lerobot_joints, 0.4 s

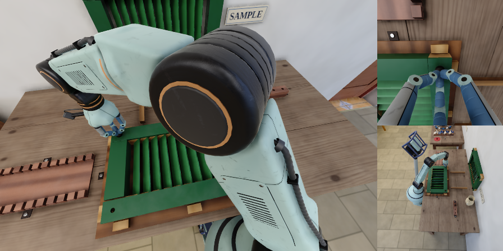R joints -49 26 78 -9 69 81, 365 405 75, 1 0 -100, 86 -50 0, 0, tips 0 -7 147, 7 3 147, -6 3 148. Torso joints 194. Base. Head -11 56. Camera 46 195 518, 55 -11 -83, -19 -98 0
{"j1.pos": -48.6, "j2.pos": 26.0, "j3.pos": 78.5, "j4.pos": -8.7, "j5.pos": 68.6, "j6.pos": 81.4, "grip.pos": 0, "thumb_x.pos": 0.0, "thumb_y.pos": -6.8, "thumb_z.pos": 147.2, "index_x.pos": 7.5, "index_y.pos": 3.3, "index_z.pos": 147.1, "middle_x.pos": -6.3, "middle_y.pos": 3.2, "middle_z.pos": 147.6, "t1.pos": 193.8, "forward.pos": 0.0, "left.pos": 0.0, "turn_left.pos": 0.0, "pan.pos": -11.2, "tilt.pos": 56.2}

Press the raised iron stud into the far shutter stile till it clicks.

{"j1.pos": -48.5, "j2.pos": 26.0, "j3.pos": 78.2, "j4.pos": -8.4, "j5.pos": 69.0, "j6.pos": 81.2, "grip.pos": 0, "thumb_x.pos": 0.0, "thumb_y.pos": -6.3, "thumb_z.pos": 145.2, "index_x.pos": 3.6, "index_y.pos": 1.9, "index_z.pos": 144.2, "middle_x.pos": -2.6, "middle_y.pos": 1.6, "middle_z.pos": 144.4, "t1.pos": 193.9, "forward.pos": 0.0, "left.pos": 0.0, "turn_left.pos": 0.0, "pan.pos": -11.2, "tilt.pos": 56.2}
